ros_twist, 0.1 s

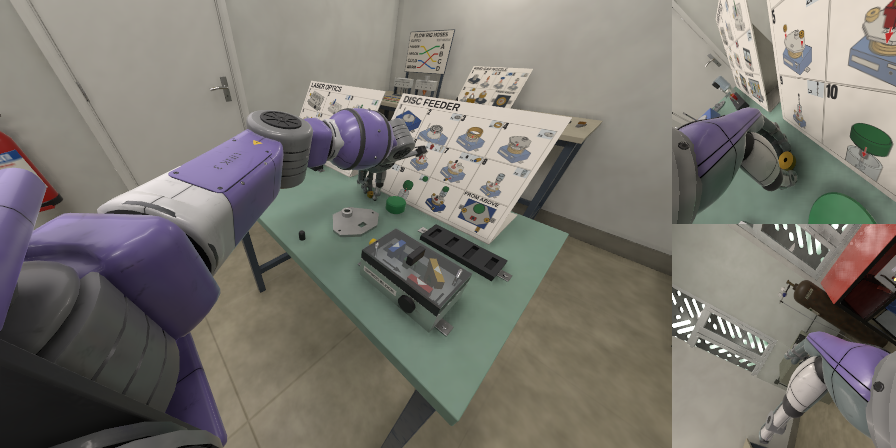R 454 -298 496, 96 27 5, 28 -95 -11, 96, tips 15 -12 123, 21 106 124, 4 106 125, -13 107 122. L 663 472 17, 0 0 -100, -34 -94 0, 31, tips 15 -24 124, 23 -70 126, 7 -70 125, -10 -40 66. Base. Head 49 37. Camera 169 66 376, 52 60 -61, 76 -65 0

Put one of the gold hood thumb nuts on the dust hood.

right_twist: {linear: {x: 0.000, y: 0.000, z: 0.000}, angular: {x: 0.00, y: 0.00, z: 0.00}}
right_gripper: {position: 0.096}
right_thumb: {thumb_x: 0.000, thumb_y: 0.000, thumb_z: 0.000}
right_index: {index_x: 0.000, index_y: 0.000, index_z: 0.000}
right_middle: {middle_x: 0.000, middle_y: 0.000, middle_z: 0.000}
right_ring: {ring_x: 0.000, ring_y: 0.000, ring_z: 0.000}
left_twist: {linear: {x: 0.000, y: 0.000, z: 0.000}, angular: {x: 0.00, y: 0.00, z: 0.00}}
left_gripper: {position: 0.024}
left_thumb: {thumb_x: 0.001, thumb_y: -0.020, thumb_z: 0.000}
left_index: {index_x: 0.000, index_y: 0.032, index_z: 0.000}
left_middle: {middle_x: 0.000, middle_y: 0.027, middle_z: 0.000}
left_ring: {ring_x: 0.000, ring_y: 0.000, ring_z: 0.000}
cmd_vel: {linear: {x: 0.000, y: 0.000}, angular: {z: 0.00}}
head: {pan: 0.00, tilt: 0.00}
